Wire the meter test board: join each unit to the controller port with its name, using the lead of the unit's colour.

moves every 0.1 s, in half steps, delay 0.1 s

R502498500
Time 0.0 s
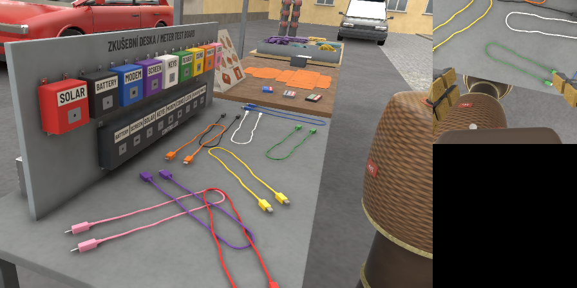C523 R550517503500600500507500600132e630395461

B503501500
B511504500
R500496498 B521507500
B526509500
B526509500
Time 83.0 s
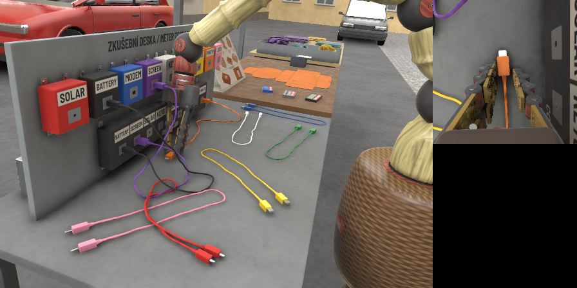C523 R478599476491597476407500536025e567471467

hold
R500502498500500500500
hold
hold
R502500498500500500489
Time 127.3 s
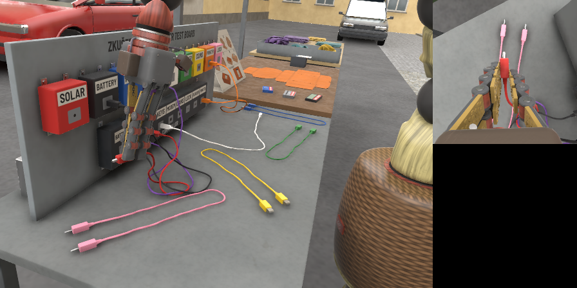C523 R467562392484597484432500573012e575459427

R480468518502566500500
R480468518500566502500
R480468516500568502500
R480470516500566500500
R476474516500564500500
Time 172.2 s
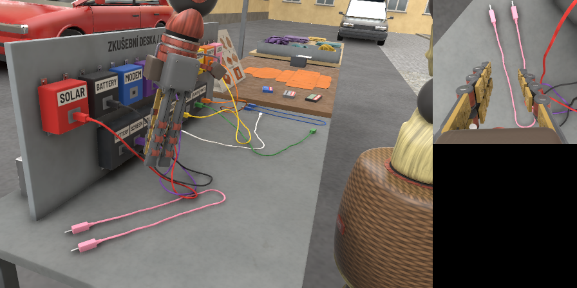C523 R476565391481598491454499589040e581455426

R425568445498482502500
R432564463498484502500
R446556477498488504500
R464548488498492504500
R480534496
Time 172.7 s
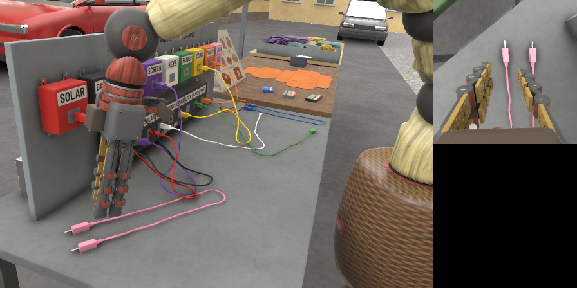C523 R458583377483598488442500581040e562474417

R490522502498498502500
hold
hold
hold
hold
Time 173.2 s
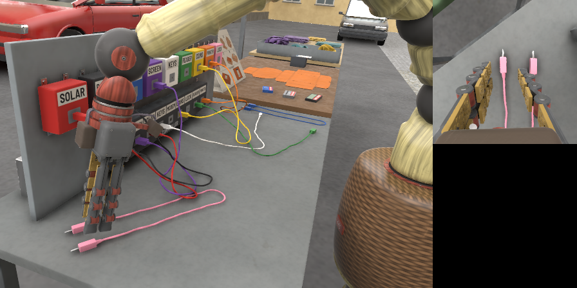C523 R454589376482597487440500580040e559478416

hold
hold
R502496504
hold
R502496504
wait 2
R502508498500502500480
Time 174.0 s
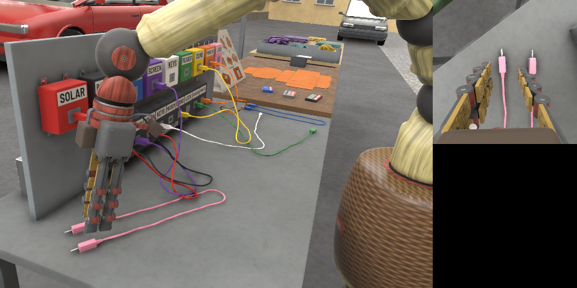C523 R454589377482597487440500580040e559478416

R502522496500504500500
R500532494
R500530496500502500500
R502528498
R502526500
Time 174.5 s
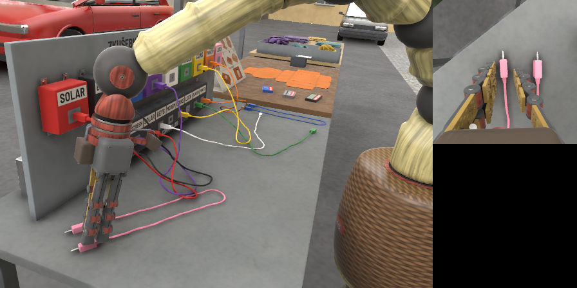C523 R454596375482598487442500581022e557482415

R504520500
R502510502
R502500502
hold
hold
R502502502500502502489
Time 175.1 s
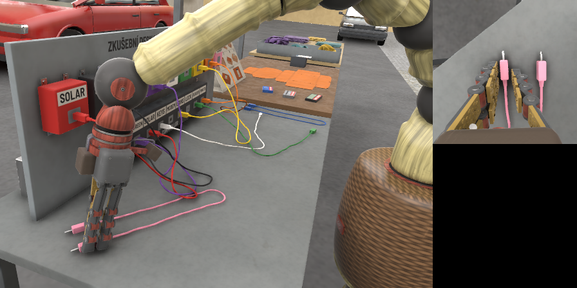C523 R454600375482598487442500581020e556484415

hold
R502502502500500500500
hold
hold
hold
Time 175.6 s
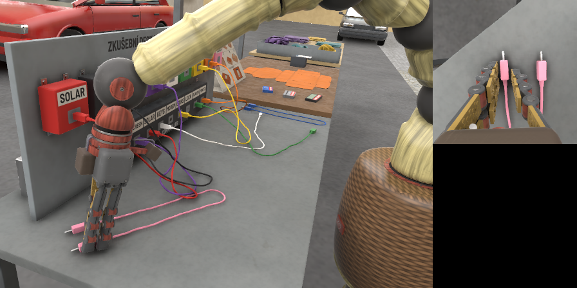C523 R454600375483598487442501582017e555485415

hold
hold
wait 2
R512484502
R526470500500502502500
R554462495500504502500
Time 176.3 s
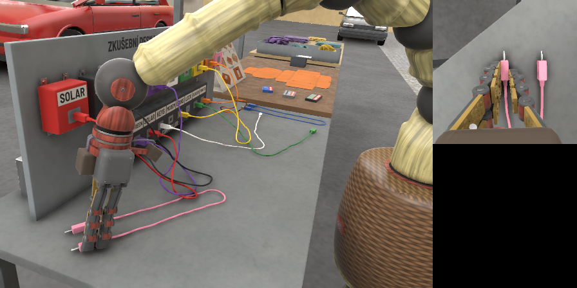C523 R455600375482598487442500582011e556484415

R584466491500506500500
R604474489500508500500
R612480491500510500500
R616484495500510498500
R616484503500510498500
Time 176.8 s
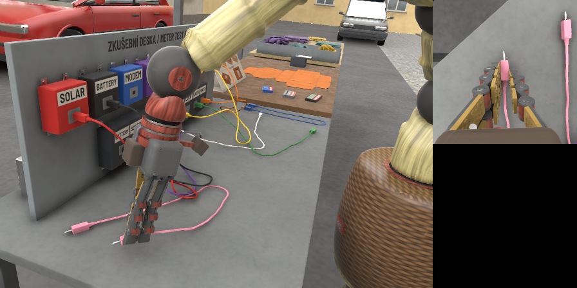C523 R476593372480597488448500585011e572468415

R614486519502510498500
R612488533500512498500
R605490549500512498500
R601492561500510498500
R597494567500510498500
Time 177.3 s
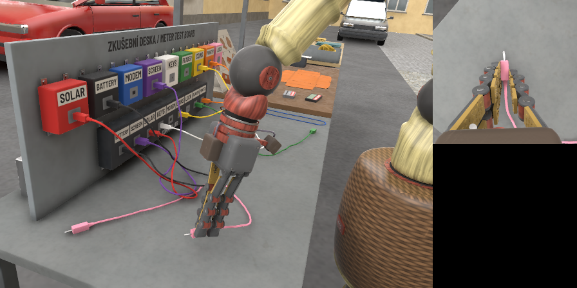C523 R506590378479597490457500590011e592454420

R595494569500510498500
R595494571502510498500
R591494575502510498500
R587494581502510498500
R579494587500510498500
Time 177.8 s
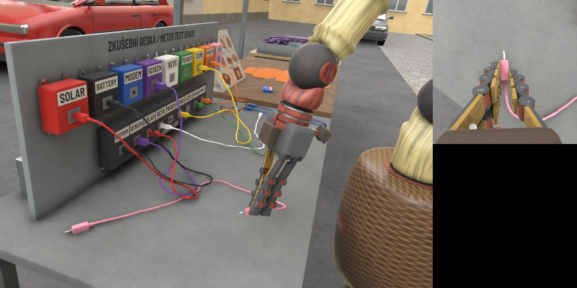C523 R532589396478597492465500594011e612445431

R569494593500510498500
R563494601502510498500
R555492607502510498500
R549492609502510498500
R545492610502512498500
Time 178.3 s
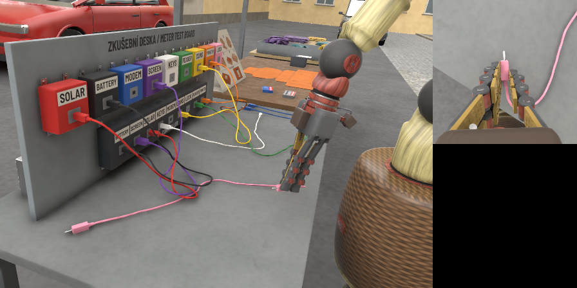C523 R550588421478597493473501596011e630441442

R545492610502512498500
R545492610502510500500
R545492610502510500500
R543490612502510498500
R539488614504512498500
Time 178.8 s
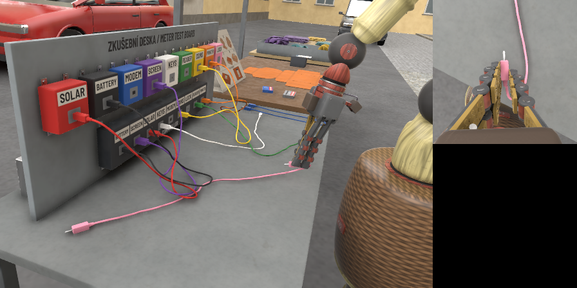C523 R563587450477597494482501598011e645440444

R533486616504512498500
R529482618504510498500
R523476618504510498500
R521474618502512498500
R519472620502512498500
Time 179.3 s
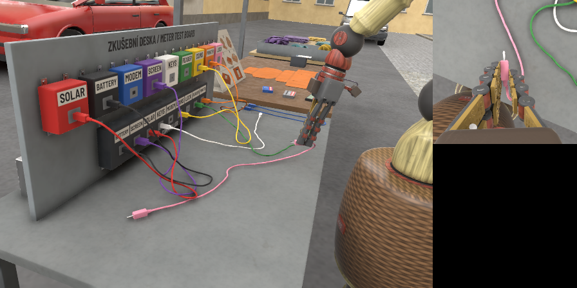C523 R571583479477597497492501600011e647441442

R517472620504510498500
R517472618504510498500
R517472618502510500500
R517472616502510500500
R515474610504510498500
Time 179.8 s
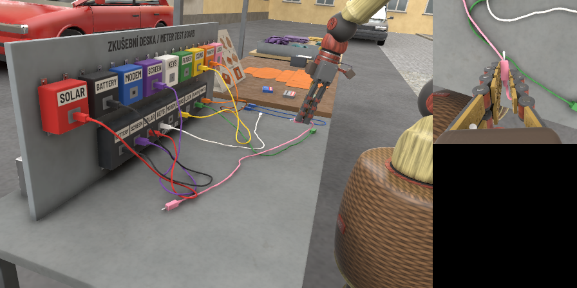C523 R576577510477597499501501600011e639440449

R513476592504508498500
R511480574502506500500
R509484554502506500500
R506488536
hold
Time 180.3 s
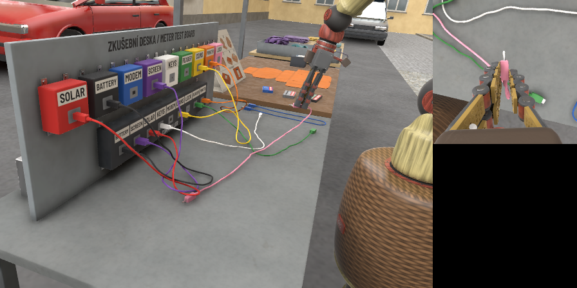C523 R580572532477597501508501600011e634440459

R502496504
hold
hold
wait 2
R502496496
R500496494
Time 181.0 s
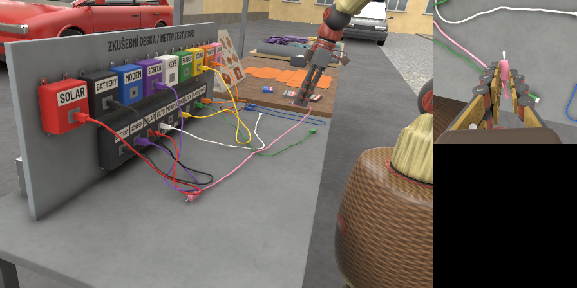C523 R580572534478597502509500600011e634441460

hold
hold
R502498498
hold
R502494508
R504488528500502500500
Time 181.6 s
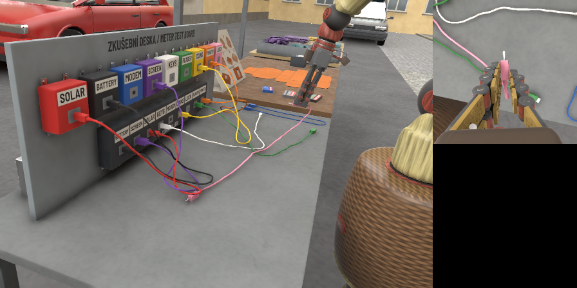C523 R580572534478597502509500600011e634440460

R503484552500504500500
R503478574500506500500
R503474588500508500500
R503472596502508500500
R497472596502508500500
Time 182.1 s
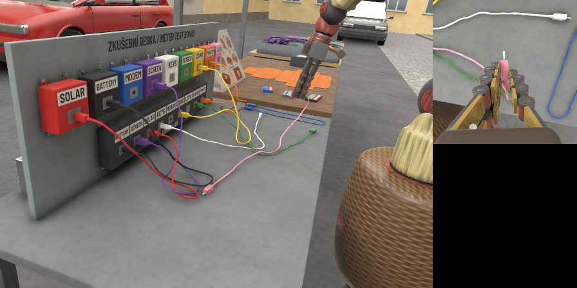C523 R580568549478597502513501599011e631442469

R487468594502508500500
R469466586502510500500
R451464575502510500500
R433464561502508500500
R421464549502508500500
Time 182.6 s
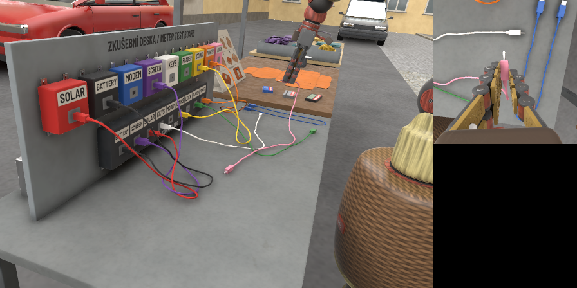C523 R574560574478598504521501598011e625446485

R414466539502508500500
R412468533502508502500
R410470529502508502500
R408474527502508502500
R404482523500508502500
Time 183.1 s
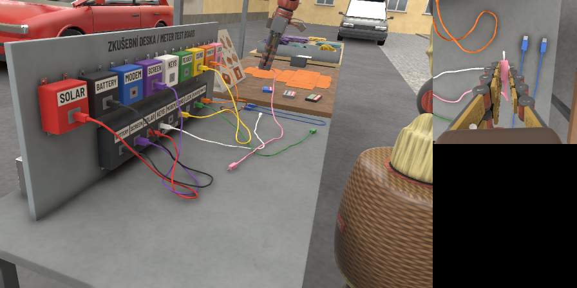C523 R551552585479598506528500596011e614451494

R402488521500508502500
R410492517502506502500
R426494513502504502500
R446496509502504502500
R464498508
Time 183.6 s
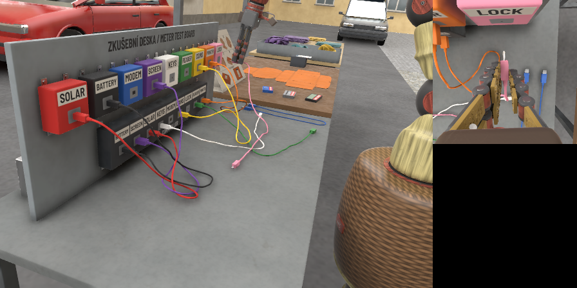C523 R526550591480598507534500594011e600460503

R480498506
hold
hold
hold
hold
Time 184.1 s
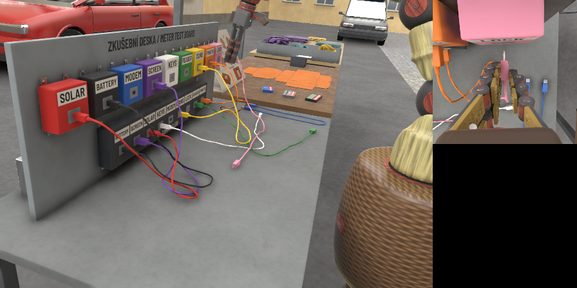C523 R520550593479598507535500594011e597463505

R502498498500500500494
R498498500500500500494
R492496500500500500494
R490494500
R492496500
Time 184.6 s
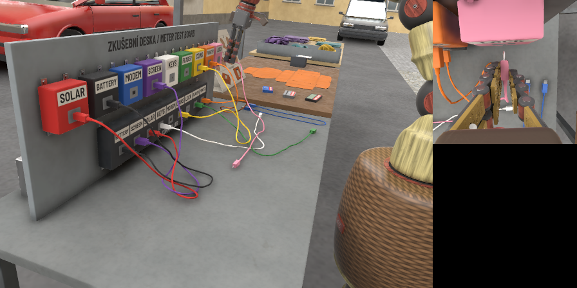C523 R519550593479598507535500594011e596463505

R492498502
R492496502
R492494502
R492494500
R490496500
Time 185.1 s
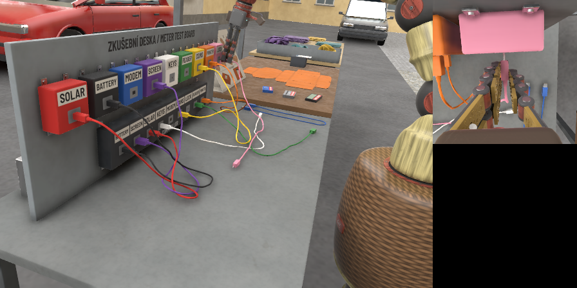C523 R517550594480598507535500594011e594465507

R488496502
R488496502
R488496502
R486496504
R482496504502498504500
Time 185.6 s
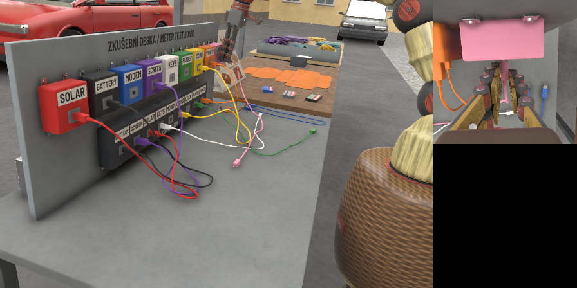C523 R515550595480598507535500594011e592467508

R484496504
hold
R490496502
R494496500
R498496498
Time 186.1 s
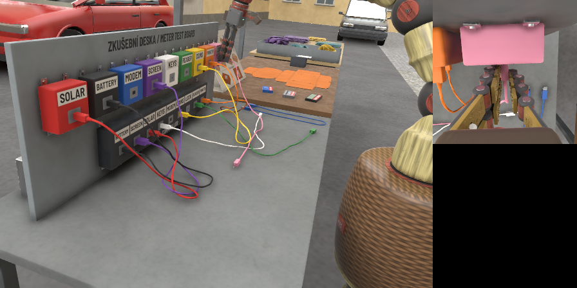C523 R514550595480598507534500594011e591468509

R502496496
R506496496
hold
hold
hold
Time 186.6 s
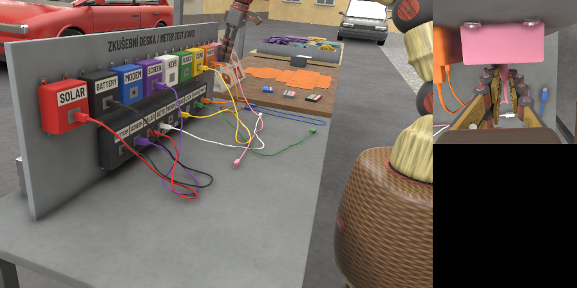C523 R514550595479598508534500594011e592467507

R504494496500500500529
hold
hold
hold
hold
hold
